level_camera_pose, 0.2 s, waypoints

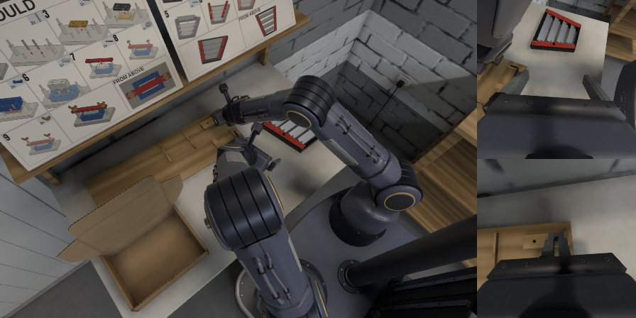R -41 894 684, -38 76 52, 81 -1 59, 8. L 105 777 458, 44 71 55, 78 0 -62, 110. Base. Camera 1755, 4 88 48, 100 -4 0
R490723421462576552581499559008 L526694364544571555578500438110 B500500500

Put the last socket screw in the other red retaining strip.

R490723421462576552581499559000 L526694365
